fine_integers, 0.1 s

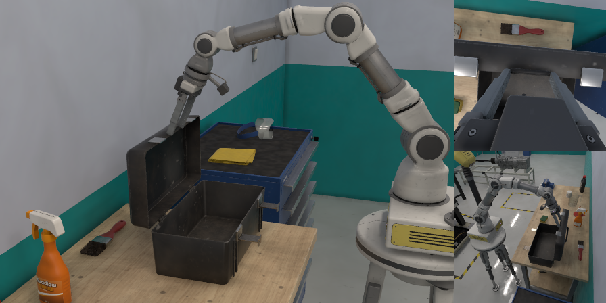R 661 70 347, 38 1 -93, 2 -100 0, 70. Camera 77 1450 742, 29 -91 -30, -95 -30 0
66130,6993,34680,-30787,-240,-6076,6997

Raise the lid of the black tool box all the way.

69200,6989,33912,-30775,-235,-6079,5968
